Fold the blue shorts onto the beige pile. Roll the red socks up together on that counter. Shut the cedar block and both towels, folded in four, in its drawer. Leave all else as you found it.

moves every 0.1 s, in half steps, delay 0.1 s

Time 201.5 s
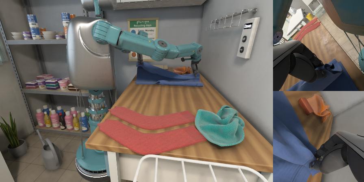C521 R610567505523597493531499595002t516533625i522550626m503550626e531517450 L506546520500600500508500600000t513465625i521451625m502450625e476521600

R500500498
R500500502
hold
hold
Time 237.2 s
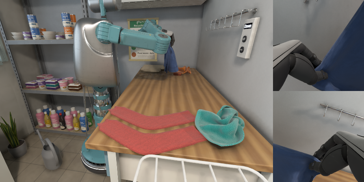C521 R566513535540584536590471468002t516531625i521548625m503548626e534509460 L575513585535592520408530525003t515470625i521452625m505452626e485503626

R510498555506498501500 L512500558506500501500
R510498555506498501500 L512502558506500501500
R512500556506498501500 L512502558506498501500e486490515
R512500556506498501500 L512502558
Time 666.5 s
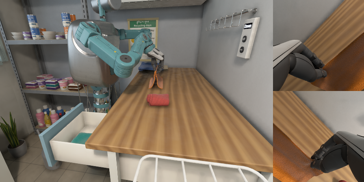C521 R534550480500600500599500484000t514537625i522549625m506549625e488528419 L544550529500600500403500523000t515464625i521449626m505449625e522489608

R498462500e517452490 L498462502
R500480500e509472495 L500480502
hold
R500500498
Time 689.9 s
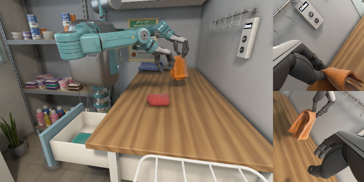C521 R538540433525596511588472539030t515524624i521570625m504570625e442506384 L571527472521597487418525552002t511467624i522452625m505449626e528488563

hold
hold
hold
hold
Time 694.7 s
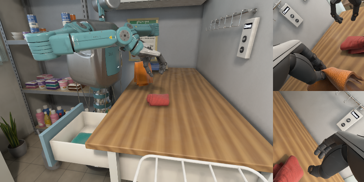C521 R518540408527596505594472519030t515524624i521570625m504570625e409506380 L512535461511599493414513550002t510468624i522452625m505449626e533488528

B504493428
B504493425
B504493423
B504492422
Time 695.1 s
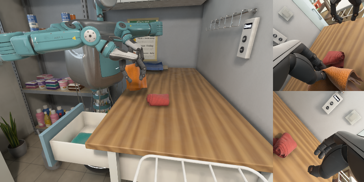C521 R491540387528596499596472497030t515524624i521570625m504570625e378506384 L497535439509599491428513568002t511468625i522452625m505449626e533488500

Lm500515492 B504492422
B504493424
Lt508460481 B503493426
B503493429
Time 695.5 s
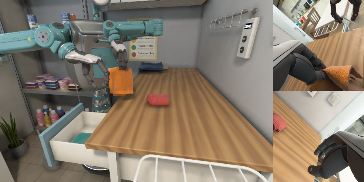C521 R458540371527596492593472474030t515524624i521570625m504570625e348506396 L476535421507599489447513584002t512468625i522452625m504449626e526488471

B503494433
B503494439
B503495445
B503495452
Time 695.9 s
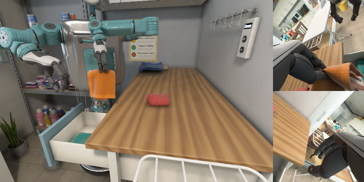C521 R427540365525596487585472456030t515524624i521570625m504570625e326506411 L455535410505599488465513593002t513468625i522452625m504450626e515488450

B503496460
B502497469
B501498477
B500499486
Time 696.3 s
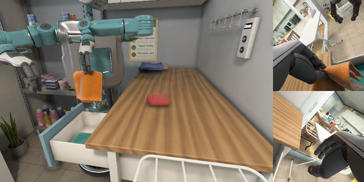C521 R409540364523596484579472446030t515524624i521570625m504570625e316506420 L442535405503599487476513596002t513468625i522451625m504450626e508488439

hold
hold
hold
hold
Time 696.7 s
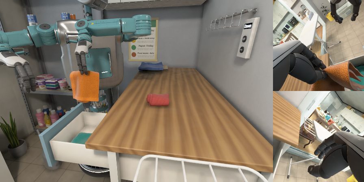C521 R408540364523596484579472445030t515524624i521570625m504570625e315506421 L441535405503599487477513596002t513468625i522451625m504450626e507488438

hold
hold
hold
hold
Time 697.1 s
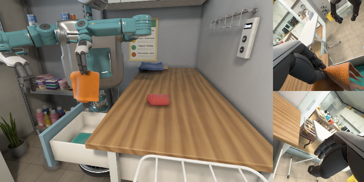C521 R408540364522596484579472445030t515524624i521570625m504570625e315506421 L441535405503599487477513596002t513468625i522451625m504450626e507488438

hold
hold
hold
hold
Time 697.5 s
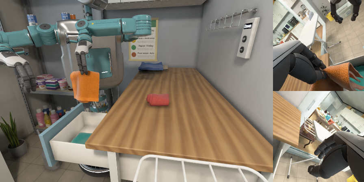C521 R408540364523596484579472445030t515524624i521570625m504570625e315506421 L441535405503599487477513596002t513468625i522451625m504450626e507488438

hold
hold
hold
hold
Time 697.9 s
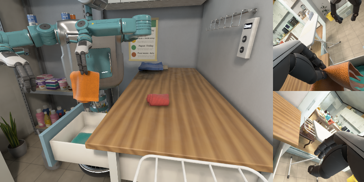C521 R408540364523596484579472445030t515524624i521570625m504570625e315506421 L441535405503599487477513596002t513468625i522451625m504450626e507488438

hold
hold
hold
hold
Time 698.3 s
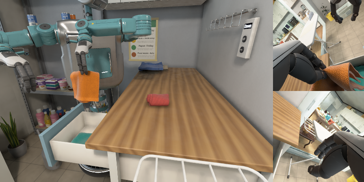C521 R408540364523596484579472445030t515524624i521570625m504570625e315506421 L441535405503599487477513596002t513468625i522451625m504450626e507488438

hold
hold
hold
hold
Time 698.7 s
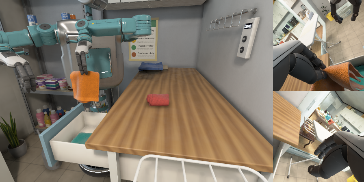C521 R408540364522596484579472445030t515524624i521570625m504570625e315506421 L441535405503599487477513596002t513468625i522451625m504450626e507488438

hold
hold
hold
hold
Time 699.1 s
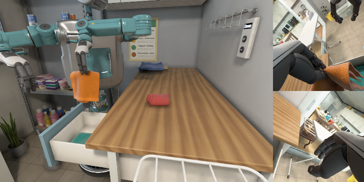C521 R408540364523596484579472445030t515524624i521570625m504570625e315506421 L441535405503599487477513596002t513468625i522451625m504450626e507488438

hold
hold
hold
hold
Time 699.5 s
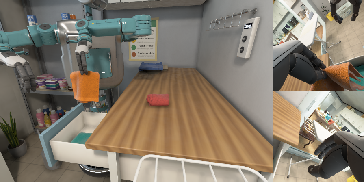C521 R408540364523596484579472445030t515524624i521570625m504570625e315506421 L441535405503599487477513596002t513468625i522451625m504450626e507488438

L500512502
L499526506502500500500
L501542510504500500500
L501550512504498500500
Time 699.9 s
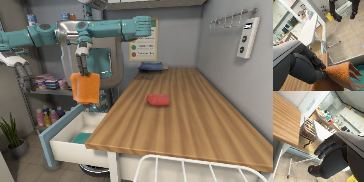C521 R408540364522596484579472445030t515524624i521570625m504570625e315506421 L441538405503599488477512597002t513468625i522451625m504450626e507491438

L500554514506498501500
L500554514506498503500
L501554510504498502500e500526500
L501552508504498500500
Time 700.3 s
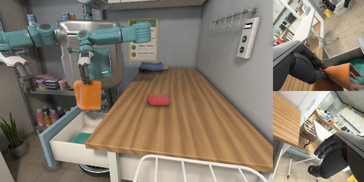C521 R407540364522596484579472445030t515524624i521570625m504570625e315506421 L441550408502600492475508597002t513468625i522452625m504450626e507498438

L499550506506500501500
L501548506506500501500m501514492
L502548504
L502546504504500500500
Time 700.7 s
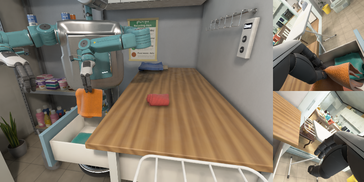C521 R408540364522596484579472445030t515524624i521570625m504570625e315506421 L441561410502600495475505597002t513468625i522452625m504450626e507504438

L500544504504500502500
L502544502e500518504
L502542502502500500500
L500540502504500500500
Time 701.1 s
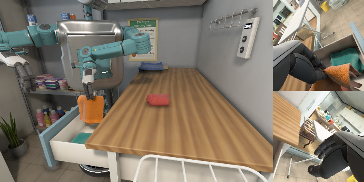C521 R408540364523596484579472445030t515524624i521570625m504570625e315506421 L441571411501600497475503597002t513468625i522452625m504450626e506508439

L500540502
L500538500502500500500
L500530500502500500500
L500520500
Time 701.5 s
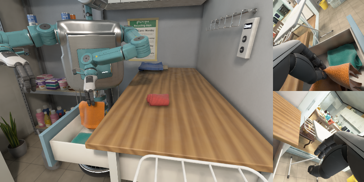C521 R408540364522596484579472445030t515524624i521570625m504570625e315506421 L441579411501600499475501597002t513468625i522452625m504451626e506513440

L500510500
L500504500
hold
hold
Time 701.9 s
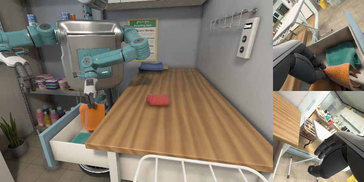C521 R408540364523596484579472445030t515524624i521570625m504570625e315506421 L441581411500600499475501597002t513468625i522452625m504451626e505514440

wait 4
L500506498502500502500
L499512494502502502500
L497518488504502500500
L496524481504504500500
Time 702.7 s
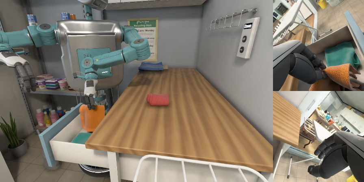C521 R408540364522596484579472445030t515524624i521570625m504570625e315506421 L441583410500600501475499597002t513468625i522452625m504451626e505515441

L495526475504506502500t507459481e494502499
L495526471502508502500
L493524469502508500500
L494524467502508500500
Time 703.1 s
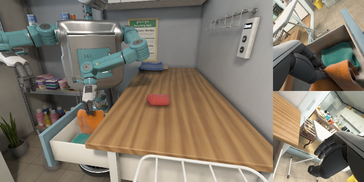C521 R408540364522596484579472445030t515524624i521570625m504570625e315506421 L440589404499600503480497598002t513468625i522452625m504451626e504516441

L492524465502510500500m502514492e491520505
L492526465500512500500e495530509
L492526467498512502500e495536511
L492524467498510502500e492536513
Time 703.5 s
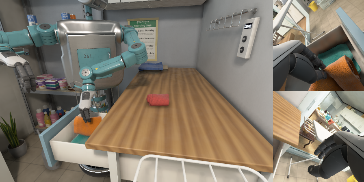C521 R408540364522596484579473445030t515524624i521570625m504570625e315506421 L438594396499600504488496599002t513468625i522451625m503451626e502522442

L492522467500510500500e488534513
L493524469500512500500e487532513
L493522471498510500500e488532513
L493520471498510502500e487530513
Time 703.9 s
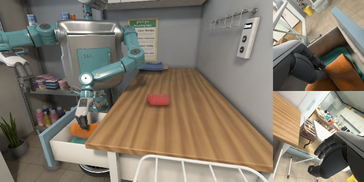C521 R408540364522596484579472445030t515524624i521570625m504570625e315506421 L437599390500600504496496600002t514468625i522451625m503451626e499529445

L493518473498510502500e487528513
L495516475498510500500e485524512
L496512479496508500500e487520511
L498508486e491512507
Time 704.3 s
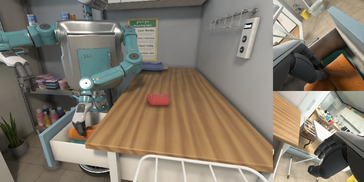C521 R407540364522596484579472445030t515524624i521570625m504570625e315506421 L436603384500600503503497600001t514467625i522451625m503451626e496534447

L499506494498502500500e496506504
L498502498500502500500e500502500
Le500502500
hold
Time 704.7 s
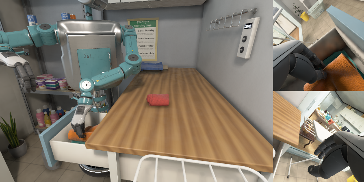C521 R408540364522596484579473445030t515524624i521570625m504570625e315506421 L436604383500600503504498600001t514467625i522451625m503451626e495535447

hold
hold
L500504496498504500500
L499508492496506500500e497510506
L499510490496508500500e495514509
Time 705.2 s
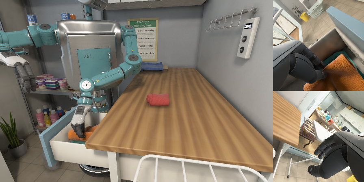C521 R407540364523596484579472445030t515524624i521570625m504570625e315506421 L436604383500600501506499600001t514467625i522451625m503451626e495536448

L497508490496508502500e495512509
L497508490496508502500e495506506
L497510490496506500500e496504502
L499506494498504500500e496502500
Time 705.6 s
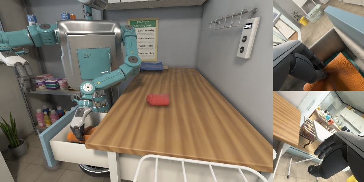C521 R408540364522596484579472445030t515524624i521570625m504570625e315506421 L435606380500600498512502599001t514467625i522451625m503451626e493537449

hold
hold
hold
Lt505460481i496525486
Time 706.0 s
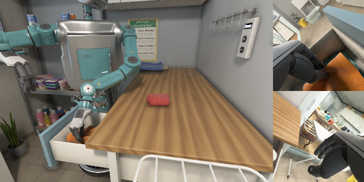C521 R407540364522596484579472445030t515524624i521570625m504570625e315506421 L435606380500600498512502599001t514467625i522451625m503451626e493537449

Lt504470488i497516492m502507495
Lt502489496i499497500m501494499
Lt501503499i499491499m501487500
Lt501505499i499486499m500486499
Lt501507500i499486499m500487499
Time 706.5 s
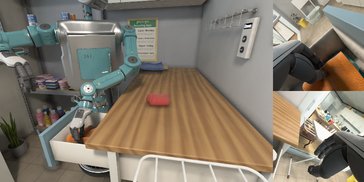C521 R408540364522596484579472445030t515524624i521570625m504570625e315506421 L435606380500600498512502599012t515468624i521442625m504440626e493537449

Lt501505500m500494499
Lt500502500i500497500m500499500
Lt499500500i500502500
Lt500499500
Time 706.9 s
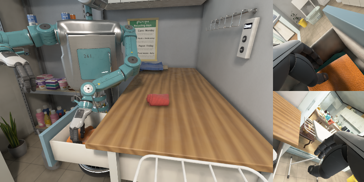C521 R408540364523596484579472445030t515524624i521570625m504570625e315506421 L435606380500600498512502599024t515472624i521433625m504434625e493537449

hold
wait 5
L500496498
L500492498
L500486498
